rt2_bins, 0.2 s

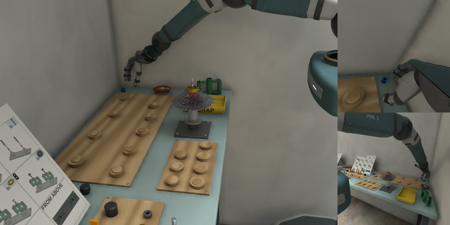R 798 -293 49, 28 14 -95, 73 -67 12, 46, tips 15 16 125, 24 77 125, 7 77 125. Base. Camera 329 951 533, 22 -87 -44, -97 -22 -5

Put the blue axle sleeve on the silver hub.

0 128 128 128 128 128 128 132 128 128 128 128 128 128 128 128 128 140 128 128
